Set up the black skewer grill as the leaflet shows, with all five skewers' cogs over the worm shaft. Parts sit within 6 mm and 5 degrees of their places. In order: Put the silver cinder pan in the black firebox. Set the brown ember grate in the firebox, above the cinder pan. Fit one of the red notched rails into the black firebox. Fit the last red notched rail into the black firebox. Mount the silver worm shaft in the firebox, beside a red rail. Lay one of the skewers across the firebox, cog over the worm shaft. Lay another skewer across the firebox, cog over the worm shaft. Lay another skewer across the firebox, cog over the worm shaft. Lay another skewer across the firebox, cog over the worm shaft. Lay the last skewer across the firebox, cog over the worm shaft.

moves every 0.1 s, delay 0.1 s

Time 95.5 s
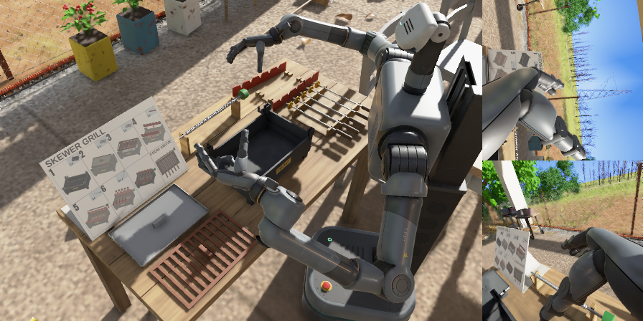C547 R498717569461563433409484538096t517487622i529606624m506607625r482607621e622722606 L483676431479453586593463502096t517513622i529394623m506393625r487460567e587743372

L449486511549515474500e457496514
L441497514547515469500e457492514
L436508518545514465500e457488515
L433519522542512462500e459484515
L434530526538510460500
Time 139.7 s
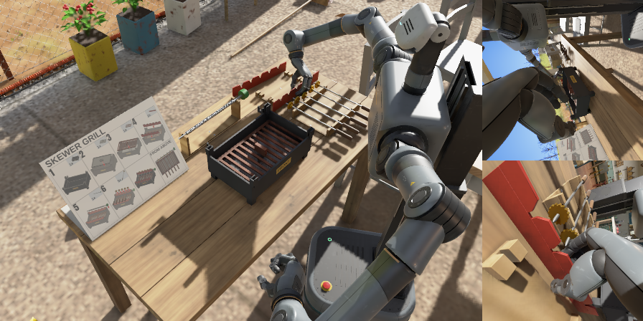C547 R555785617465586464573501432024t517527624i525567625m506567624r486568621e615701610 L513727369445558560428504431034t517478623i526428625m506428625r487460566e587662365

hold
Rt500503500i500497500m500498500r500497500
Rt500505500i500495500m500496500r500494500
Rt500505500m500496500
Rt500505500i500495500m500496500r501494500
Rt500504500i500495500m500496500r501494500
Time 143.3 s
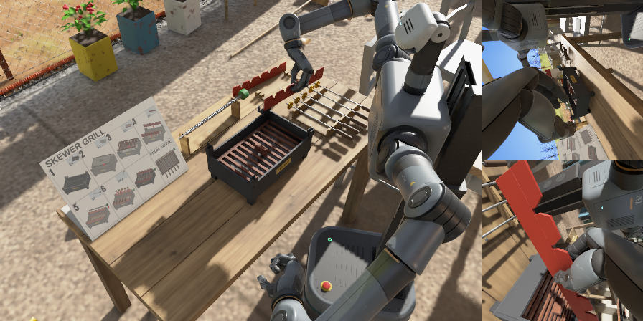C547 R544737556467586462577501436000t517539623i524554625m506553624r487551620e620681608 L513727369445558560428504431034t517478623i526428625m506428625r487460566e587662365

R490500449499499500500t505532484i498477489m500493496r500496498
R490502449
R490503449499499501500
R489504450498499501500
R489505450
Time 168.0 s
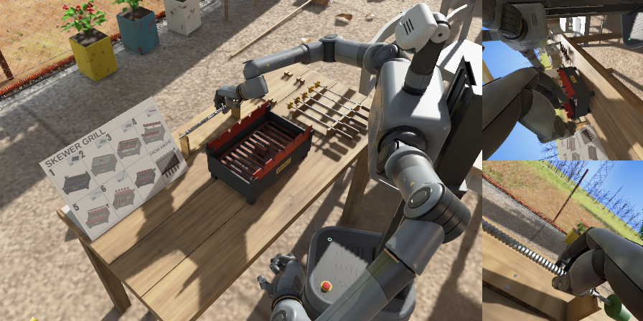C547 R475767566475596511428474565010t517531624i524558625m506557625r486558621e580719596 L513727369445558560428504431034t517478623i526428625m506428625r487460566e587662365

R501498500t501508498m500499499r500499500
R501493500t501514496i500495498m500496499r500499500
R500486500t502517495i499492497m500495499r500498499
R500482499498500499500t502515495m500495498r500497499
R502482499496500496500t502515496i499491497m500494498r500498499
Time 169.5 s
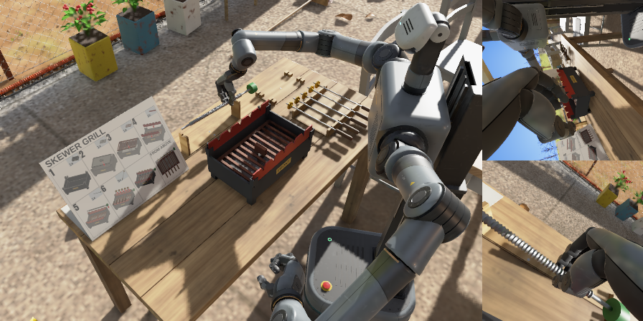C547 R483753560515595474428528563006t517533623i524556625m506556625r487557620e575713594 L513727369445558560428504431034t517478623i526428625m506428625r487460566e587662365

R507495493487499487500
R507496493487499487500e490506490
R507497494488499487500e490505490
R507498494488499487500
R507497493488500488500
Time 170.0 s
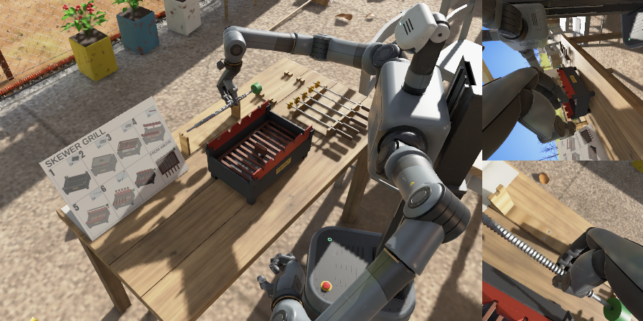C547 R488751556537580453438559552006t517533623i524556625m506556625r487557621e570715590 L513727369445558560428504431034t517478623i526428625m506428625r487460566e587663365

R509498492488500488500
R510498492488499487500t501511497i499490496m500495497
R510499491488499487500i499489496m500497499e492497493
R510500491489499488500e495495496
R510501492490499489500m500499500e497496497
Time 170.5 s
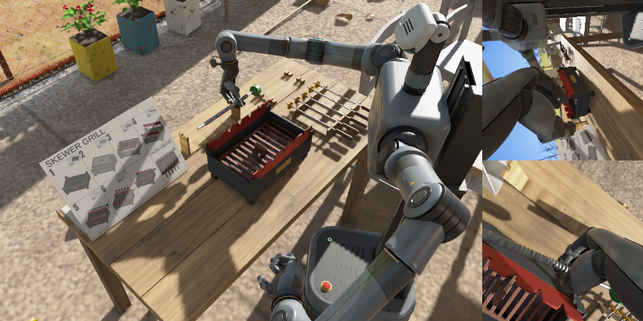C547 R493749551555556438455582535000t517541621i524553624m506551623r487556620e565715585 L513727369445558560428504431034t517478623i526428625m506428625r487460566e587662365

R508502493492500492500m500499500e497500497
R505502495494500495500e499501498
R503502497497500497500
Rm500498499
hold
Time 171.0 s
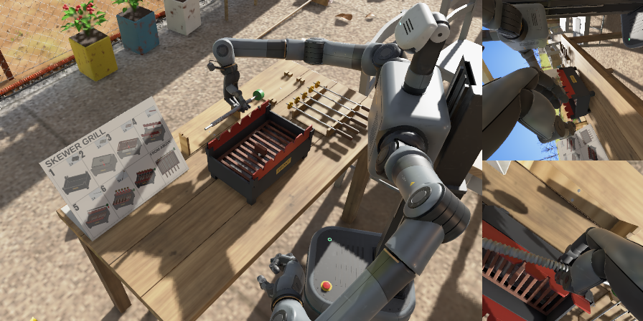C547 R497750547562539432467592523000t516541622i524552624m506551623r487556620e564715584 L513727369445558560428504431034t517478623i526428625m506428625r487460566e587662365

hold
R496498506503501502500
R490498511507503505500
R485499514511504508500
R484501514514505509500
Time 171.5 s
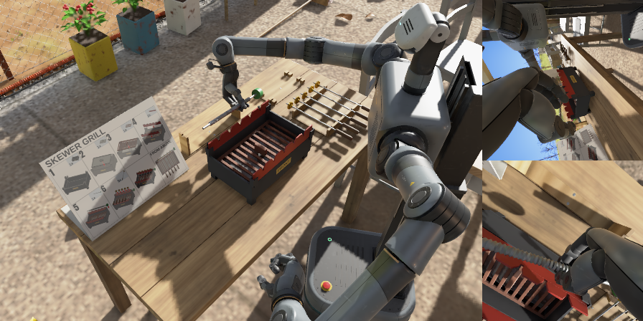C547 R495750549559544433464589528000t516541622i524552624m506550623r487556620e564713584 L513727369445558560428504431034t517478623i526428625m506428625r487460566e587662365

R484503514515505510500r500498499
R485504514515505511500
R486505512515506511500
R487507512515506511500
R488508511515506511500
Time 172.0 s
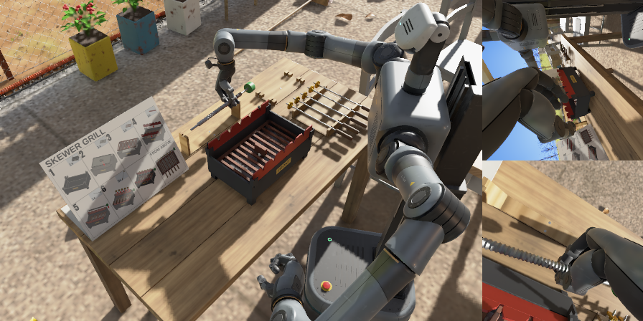C547 R485753557542571443453570553000t516541622i524552624m506550623r487555620e565709587 L513727369445558560428504431034t517478623i526428625m506428625r487460566e587662365

R488509511515506510500
R488512510515505510500
R489514508514505510500
R492515506511504508500
R496512504508503505500
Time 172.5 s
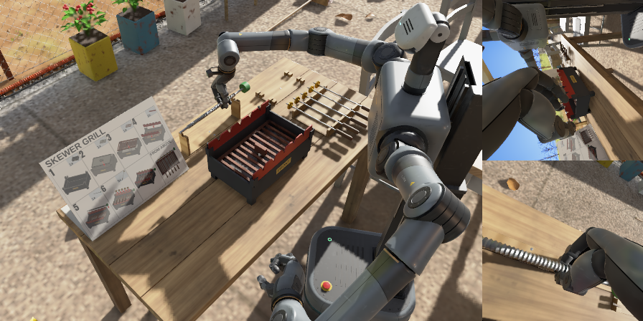C547 R478761563521590462448543574000t516540622i524552624m506550623r487555620e567708589 L513727369445558560428504431034t517478623i526428625m506428625r487460566e587662365

R499506502
hold
hold
hold
R500499500
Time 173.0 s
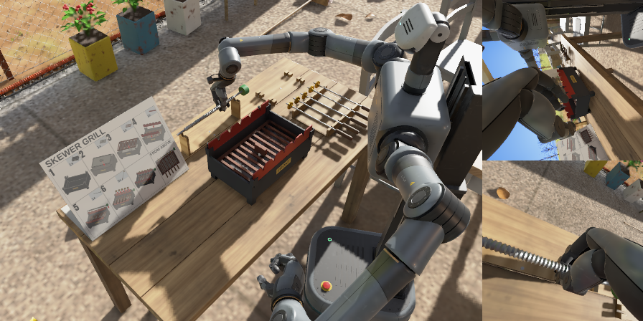C547 R476764565516594468449535578000t516540622i524552624m506550623r487555620e567709589 L513727369445558560428504431034t517478623i526428625m506428625r487460566e587662365

R500501500
R500505500500499501500
R500507500
R500507501
R500506500
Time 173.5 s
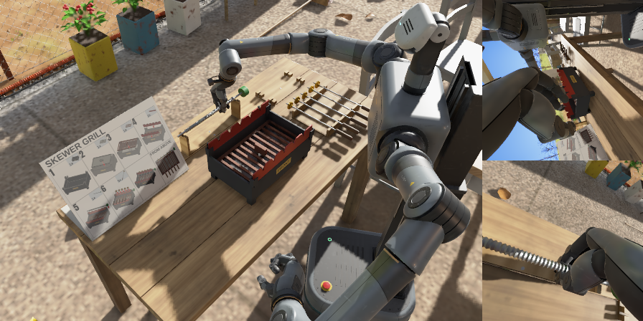C547 R476767565515594468448535578000t516540622i524552624m506550623r487555620e567710589 L513727369445558560428504431034t517478623i526428625m506428625r487460566e587662365

R500506500
R500504500
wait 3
Rr500498499
R500500500t501503499i500496499m500499500r500499500
Rt501500500i500499500m500499500r500500501
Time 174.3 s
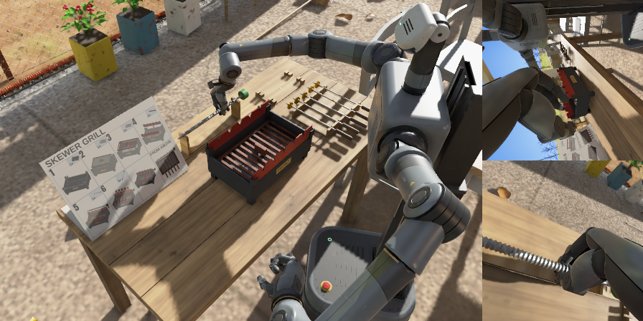C547 R476770565515594468448535578000t516540622i524552624m506550623r487555619e567711589 L513727369445558560428504431034t517478623i526428625m506428625r487460566e587662365

Rt500499500i500501500m500501500r500501500
Rt500499500i500502500m500502500r500502500
Rt500498500i500502500m500504500r500503499
Rt500497500i500503500m500504500r500504500
Rt500490501i501511500m500513501r499509501
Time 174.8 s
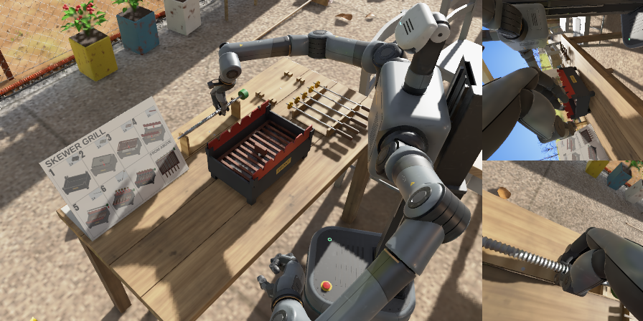C547 R476770565515594468448535578000t516538622i524554624m506552623r486557620e567711589 L513727369445558560428504431034t517478623i526428625m506428625r487460566e587662365

Rt500489501i501512500m500513501r499509501
Rt500492501m500511501
hold
Ri500502500
hold
R500499500500498500500
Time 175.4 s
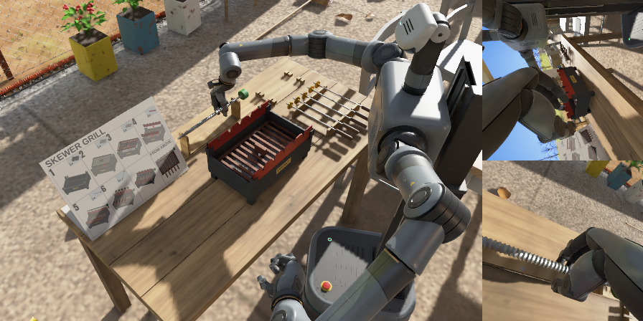C547 R476770565515594468448535578023t516527623i525566624m506567624r486567620e567711589 L513727369445558560428504431034t517478623i526428625m506428625r487460566e587662365

R500497501499495501500
R499495503499491502500
R499494505500488502500
R498494504500488502500
R498495503499491502500
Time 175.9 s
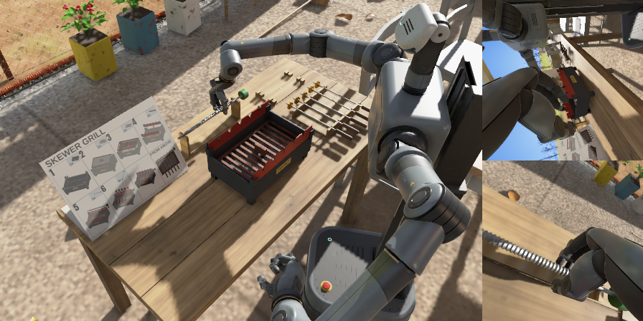C547 R476768566517594470438534570023t516527623i525567624m506567624r486567620e568710590 L513727369445558560428504431034t517478623i526428625m506428625r487460566e587662365

R499497502500494501500
hold
R500499500
hold
hold
Rt501505500i500496500m500495500r500496500
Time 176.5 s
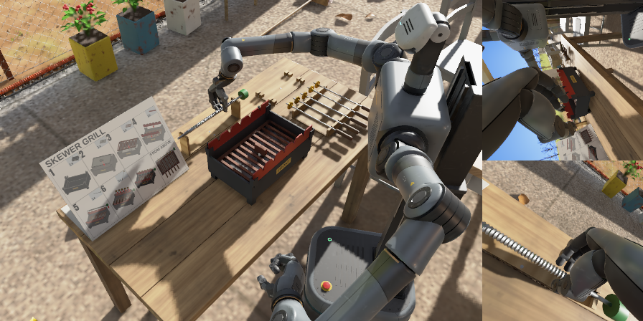C547 R475767567519594472431533564023t516527623i525567624m506567624r486567620e569710591 L513727369445558560428504431034t517478623i526428625m506428625r487460566e587662365

hold
Ri500496500
Rt500499500i500496500m500495500r500496500
Ri500496500m500495500r500496500
Ri500496500m500495500r500496500
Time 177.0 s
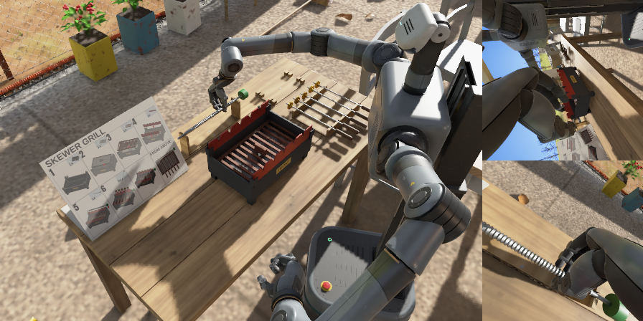C547 R475766567519594472431533564014t517530623i525562624m506560625r486562621e569710591 L513727369445558560428504431034t517478623i526428625m506428625r487460566e587662365

Ri500496500m500495500r500496500
Ri500496500m500501500r500496500
Ri500496500r500496500
Ri500495500r500498500
Rt501506499i500498499m500497499r500499500
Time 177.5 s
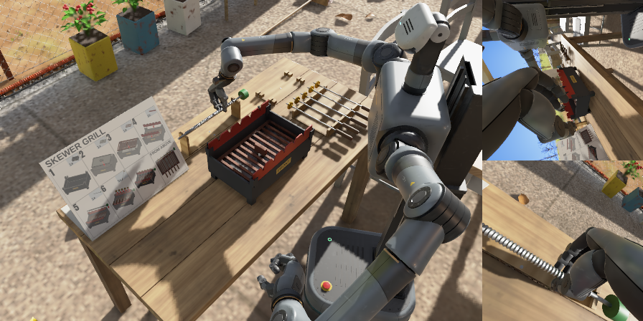C547 R475767567519594472431533564013t517528624i524557625m506559625r487557621e569710591 L513727369445558560428504431034t517478623i526428625m506428625r487460566e587662365

Rt501512498i500496498m500494499
Rt502516496i500494497m500493498r500498499
hold
R500496500t501515496i499491497m500494498r500497499
R500489500
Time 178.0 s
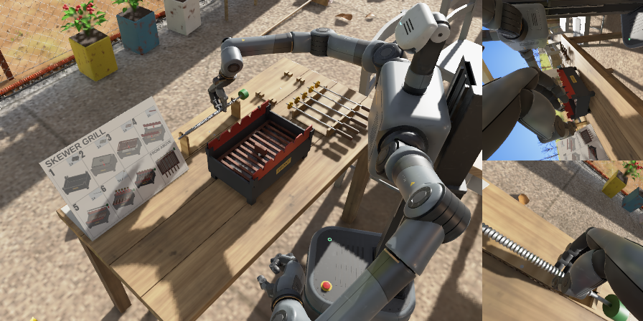C547 R475767567519594472431533564009t517531623i524556625m506557625r487557621e569710591 L513727369445558560428504431034t517478623i526428625m506428625r487460566e587662365

R501481499498500499500
R503478497496500497500
R507478495494500494500
R511479490490499491500
R514482488487499488500
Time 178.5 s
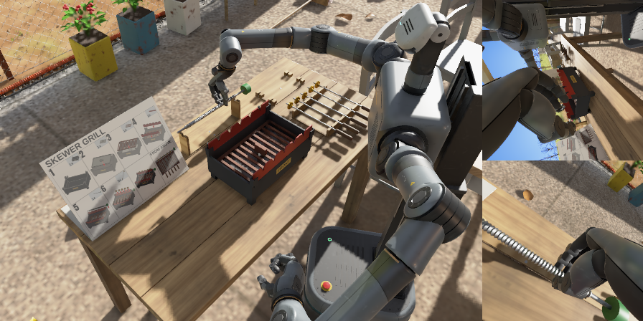C547 R477757565525590465433542561009t517531624i524557625m506556625r487556621e569707591 L513727369445558560428504431034t517478623i526428625m506428625r487460566e587662365

R515486487487499487500
R515488487487499486500
R515490486486499487500
R515492485486499487500
R516494485486499487500
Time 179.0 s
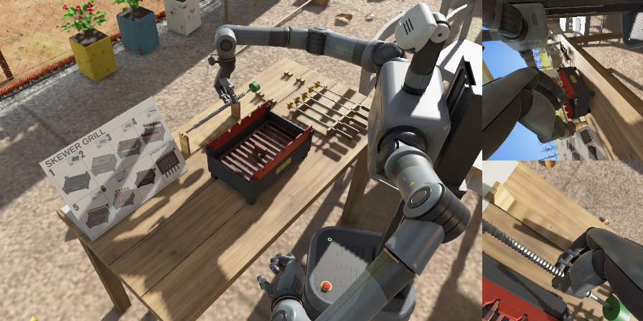C547 R486750557546570445446571545009t517531624i524557625m506556625r487556621e566707589 L513727369445558560428504431034t517478623i526428625m506428625r487460566e587662365

R517496485487499487500
R519498484487498487500
R517502485489499489500
R512507490492500492500
R507507494495499495500
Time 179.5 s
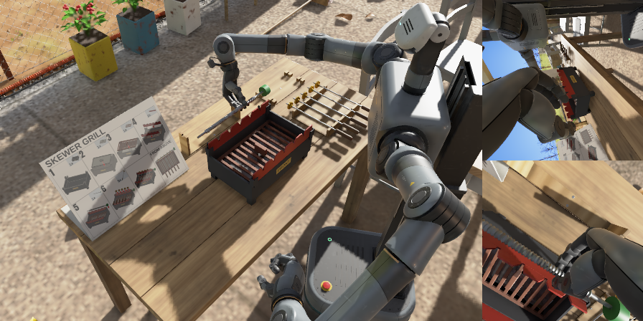C547 R496749548560544433464590526009t517531624i524557625m506556625r487556621e564711586 L513727369445558560428504431034t517478623i526428625m506428625r487460566e587662365

hold
hold
hold
R501504500498501498500
R501509499496501496500
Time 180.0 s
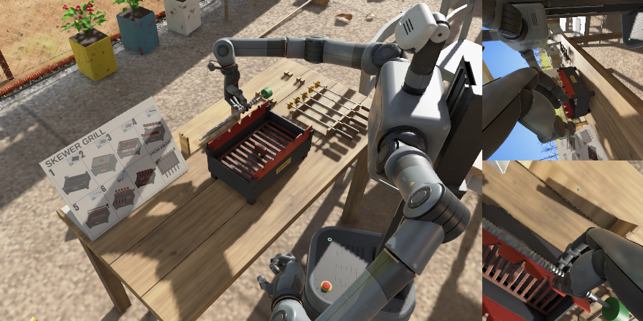C547 R497750547562539432467592523009t517531624i524557625m506556625r487556621e564713585 L513727369445558560428504431034t517478623i526428625m506428625r487460566e587662365

R503514496497500496500
R506515494498500498500
R507513494
R505510496500500500500e505509500
R503509498
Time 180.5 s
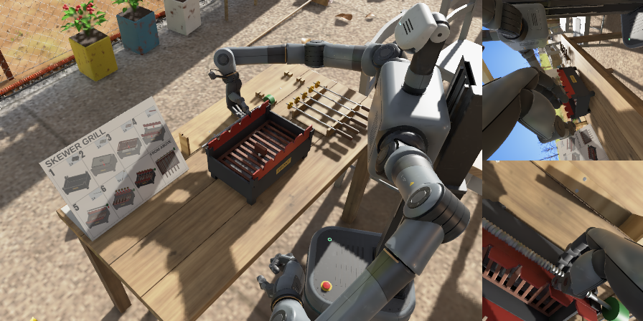C547 R500757545563533430471594519009t517531624i524557625m506556625r487556621e565717584 L513727369445558560428504431034t517478623i526428625m506428625r487460566e587662365

R502509499
R501505499t501513496m500493497
hold
hold
R501500499t501510497i499493497m500495497
Rt500503499i500498499m500498499r500499500
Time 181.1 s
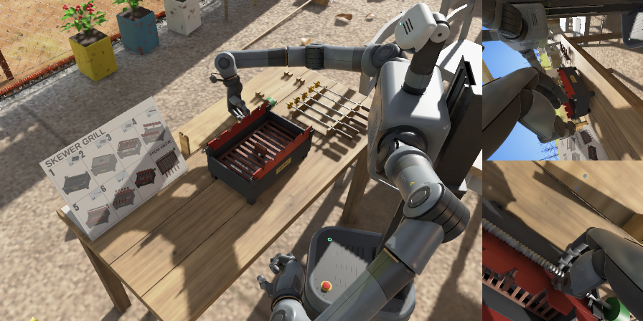C547 R500761545563533430472594519009t517531623i524557625m506556625r487556621e565720583 L513727369445558560428504431034t517478623i526428625m506428625r487460566e587662365

Rt500499500i500501500m500501500r500501500
Rt500499500i500501500m500502500r500502500
Rt500498500i500502500m500502500r500503500
Rt500497500i500502500m500502500r500503500
Rt500495500i500504500m500503500r500504500
Rt500494501m500503500
Rt500493501i500502500
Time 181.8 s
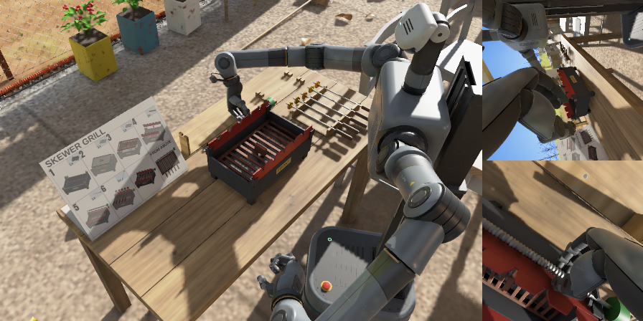C547 R500761545563533430472594519014t517530623i525561625m506559625r486560621e565720583 L513727369445558560428504431034t517478623i526428625m506428625r487460566e587662365

hold
R500499500t499493501
R496497504t499493501
R492494510
R490488513503500503500t500501500i500502500m500503500r500502500
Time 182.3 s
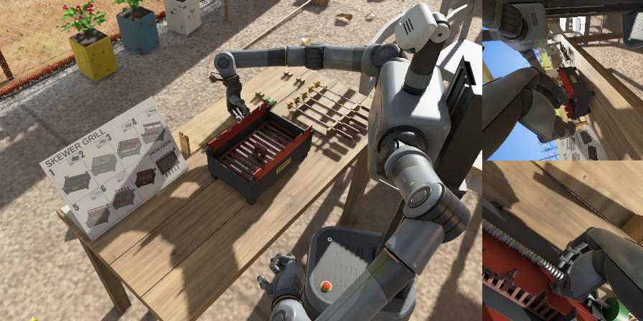C547 R499760545563533430472594519022t517524624i525563625m506562625r486562621e565719583 L513727369445558560428504431034t517478623i526428625m506428625r487460566e587662365

R491482511507500507500t500506500
R495477506510500510500t500507500i500501500
R500475502511501512500
R502474500512501513500
R502475499512500513500m500499500
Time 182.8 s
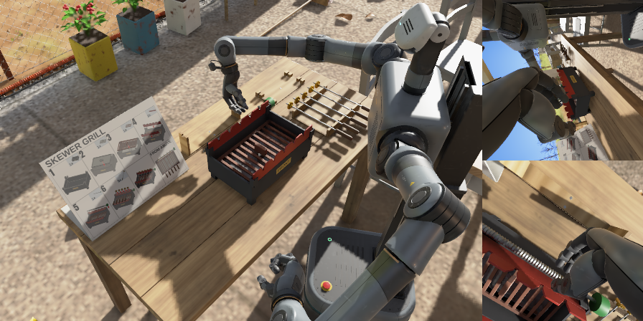C547 R495751550557551435459586531019t517528624i525564625m506564625r486564621e566712587 L513727369445558560428504431034t517478623i526428625m506428625r487460566e587662365

R500476499511500512500
R500478499510500511500
R501483499508500509500
R501489499505500506500
R500494500
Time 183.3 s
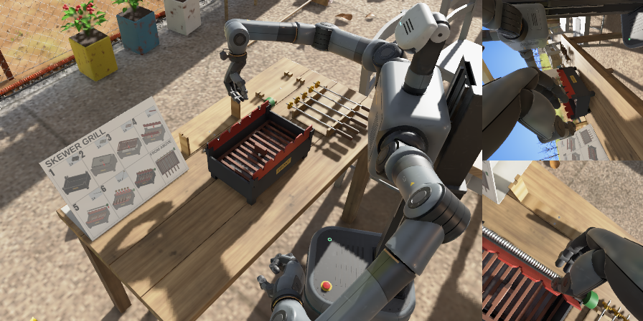C547 R496740550543574448442567547018t517529624i525564625m506564625r486564621e572705594 L513727369445558560428504431034t517478623i526428625m506428625r487460566e587662365

R500498500501500500500
hold
hold
R500500500
hold
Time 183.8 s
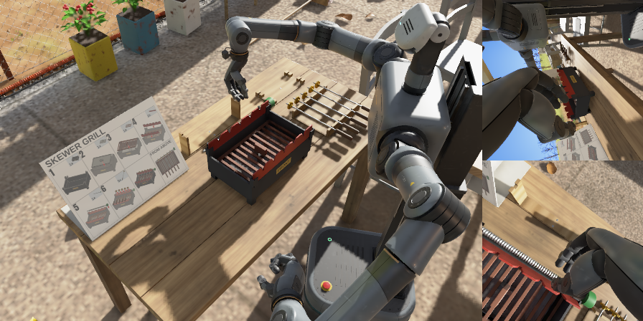C547 R496738550541576449441564548018t517529624i525564625m506563625r486564621e572704594 L513727369445558560428504431034t517478623i526428625m506428625r487460566e587662365

B500500496
B500500485
B500500470
R501500502 L499499502 B500500454
R501501503 L499499503 B500500442
R501501503 B500500434
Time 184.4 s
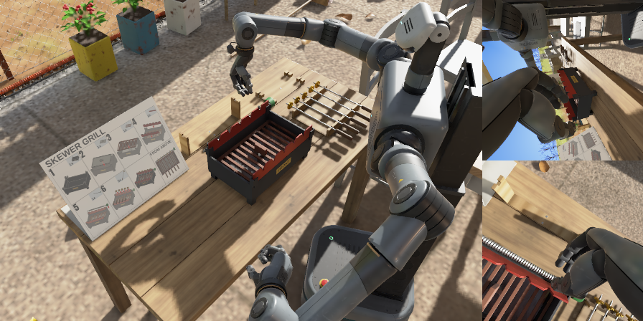C547 R502738559537576447445564553018t517529624i525564625m506563625r486564621e581704598 L505727378450558565423505436034t517478623i526428625m506428625r487460566e578662369

B500500430
L500500500 B500500429
B500500432
B500500438
B500500447
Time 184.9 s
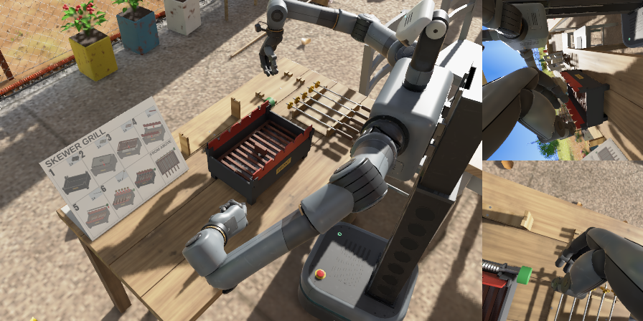C547 R527738589522576439460564565018t517529624i525564625m506563625r486564621e614704606 L483727414469558575409505459034t517478623i526428625m506428625r487460566e551663385

B500500459
L501500498 B500500474
R499499498 B500500490
R498499498 L500500497
hold
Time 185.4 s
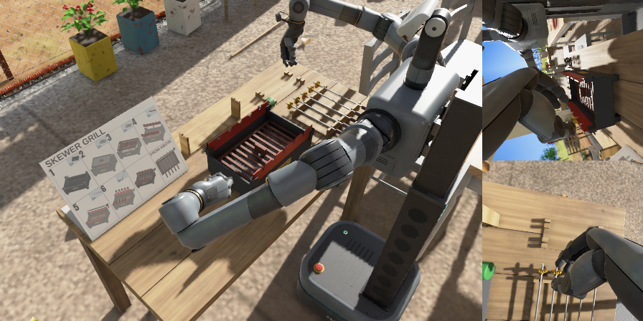C547 R543738602513576436469565570018t517529624i525564625m506563625r486564621e631704606 L475727434479558579404504471034t517478623i526428625m506428625r487460566e539663396

hold
hold
hold
hold
hold
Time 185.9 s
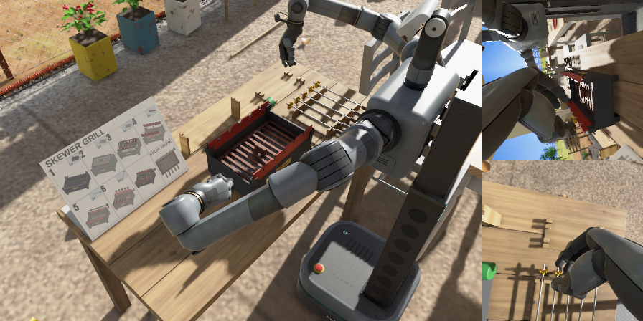C547 R542738601514576436469564570018t517529624i525564625m506563625r486564621e630704606 L476727433479558579404504471034t517478623i526428625m506428625r487460566e540662395

R508495501500503500500t500501500
R519492503499507500500
R531499506498512501500
R538510507498515501500
R539516506498516500500
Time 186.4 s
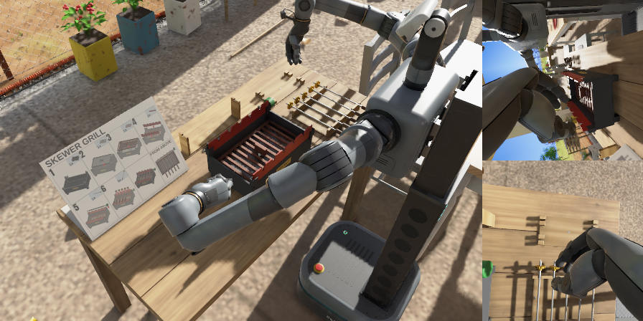C547 R549737603506575434476565572017t517530624i525564625m506563625r486564621e639704608 L475727433479558579404505471034t517478623i526428625m506428625r487460566e540663395

R536518506498517500500
R533519505498517500500
R531519504497517500500
R530519504497517500500 L500500499
R530520505498517501500
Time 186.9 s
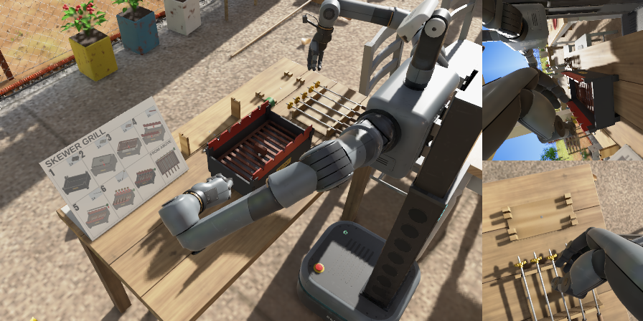C547 R568747606484572433499568573017t517530624i525564625m506563625r486564621e664703605 L475727433479558579404505471034t517478623i526428625m506428625r487460566e540663396

R529520504498517501500
R529520504498517500500
R530520504498517500500
R530521504498518500500
R531523504498518500500 L500500501
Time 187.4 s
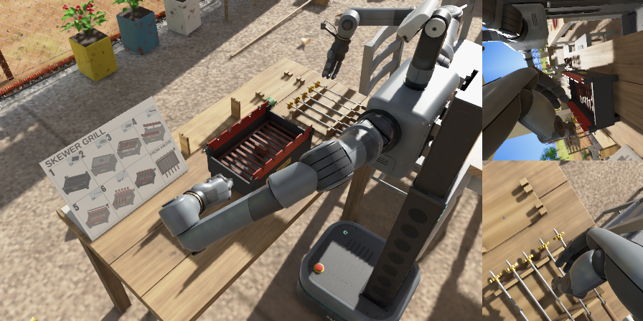C547 R583758608462569439522571567017t517530624i525564625m506563625r486564621e682692597 L475727433479558579404504471034t517478623i526428625m506428625r487460566e540663395

R532525503498517501500
R532526503498516501500
R531526503498515500500
R524522502499511500500
R516517500500507500500
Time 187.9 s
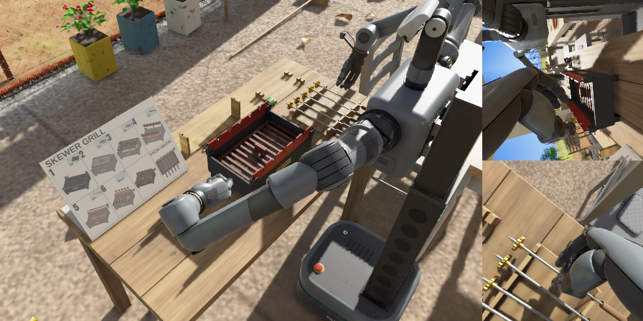C547 R600771610443567451541574554017t517530624i525564625m506563625r486564621e685672590 L475727433479558579404504471034t517478623i526428625m506428625r487460566e540663395

R508509499
R503503500500501500500
hold
hold
hold
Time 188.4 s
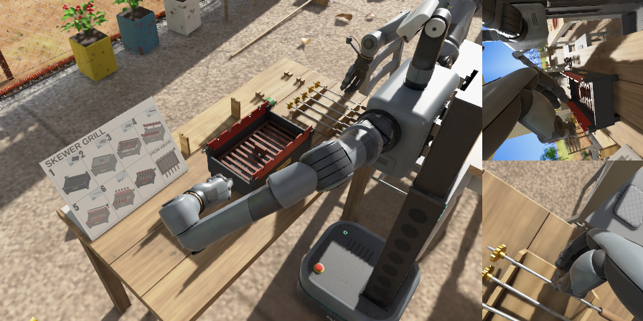C547 R604776611440566455544574551017t517530624i525564625m506563625r486564621e684670589 L475727433479558579404504471034t517478623i526428625m506428625r487460566e540663395

hold
R499500500
R498500499
hold
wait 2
R495504495499500500500
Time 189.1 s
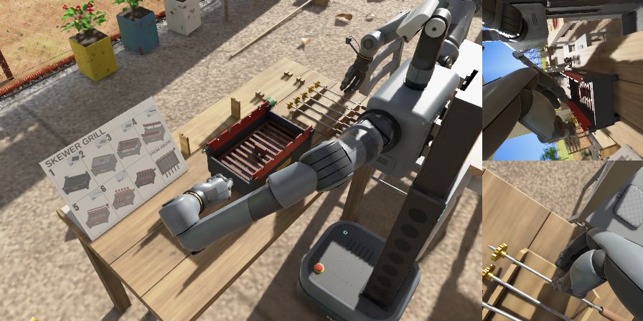C547 R603776611440566455544574551017t517530624i525564625m506563625r486564621e684671590 L475727433479558579404504471034t517478623i526428625m506428625r487460566e540663395

R489509490
R487511488
R487510490500501500500
R489509492
R492507493
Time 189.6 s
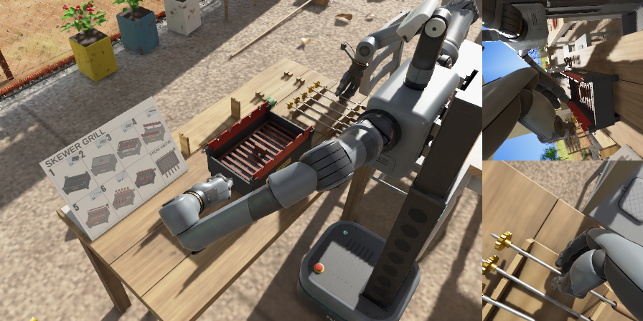C547 R598781606440566455544575550017t517530624i525564625m506563625r486564621e687682592 L475727433479558579404504471034t517478623i526428625m506428625r487460566e540663395

R496504496
Rm500501500
hold
Rm500502500
Rt500504500i500496500m500498500r500497500
Rt500506500i499494500m500496501r500495500
Rt500506500i499494500r500495500
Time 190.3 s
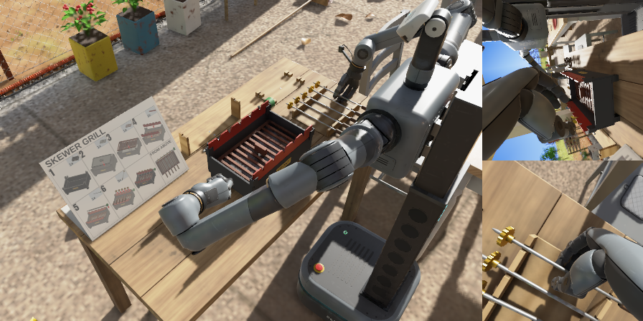C547 R596782604440566455545574550015t517531624i525563625m506562624r486563621e687687593 L475727433479558579404504471034t517478623i526428625m506428625r487460566e540663395

Rt500506500i499493500m500495500r500495500
Rt500506499i499493499m500494499r500495500
Rt500506499i499494499m500494499r500495500
R500498500t500502499i500497499m500499499r501494500
R499492500t501506498i500495498m500500499r501493500
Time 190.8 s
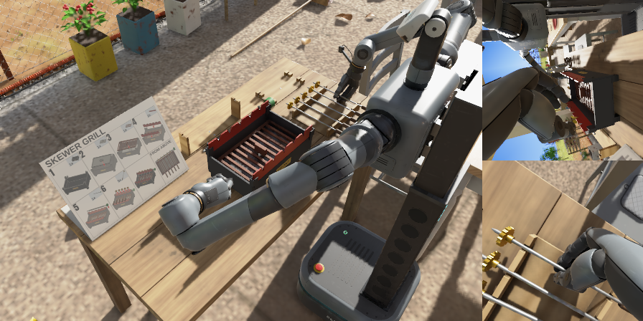C547 R596782604440566455545575550000t517540623i524554625m506554624r487555621e687687593 L475727433479558579404504471034t517478623i526428625m506428625r487460566e540663395

R499486499t502513495i499492496m500498498
R498480498t502518493i499489495m500496498
R496476495i499490496r500495498
R487470487r500497499
R479467479r500498499
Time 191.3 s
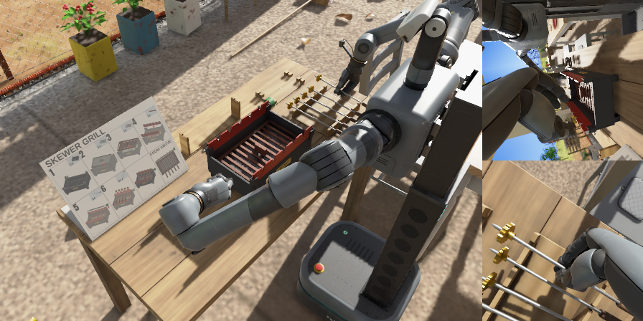C547 R595774603440566455545574550000t516545622i524552624m506553623r487549621e686678591 L475727433479558579404504471034t517478623i526428625m506428625r487460566e540663395

R473469473
R470473468499500499500i499489495
R468477466
R466479466
R465481465
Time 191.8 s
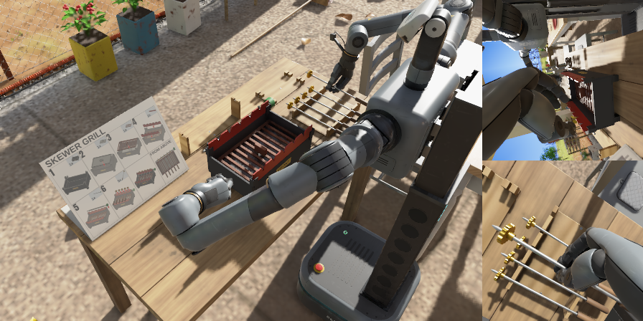C547 R581758588440566455545574549000t515545622i524552624m506553623r487547621e684688595 L475727433479558579404504471034t517478623i526428625m506428625r487460566e540663395

R464482464 L500500499
R464483463499501500500
R465484463
R466486464
R466486464
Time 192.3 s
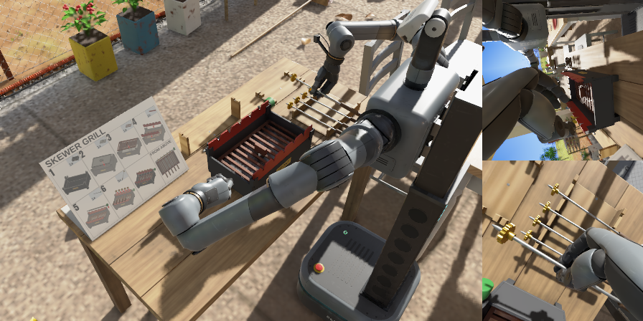C547 R562749568440566455546575548000t515545622i524552624m506553623r487548621e660709605 L475727433479558579404504471034t517478623i526428625m506428625r487460566e540662395

R465487463499501499500 L500500500
R464488463
R464488463
R465489463 L500500500
R465490463
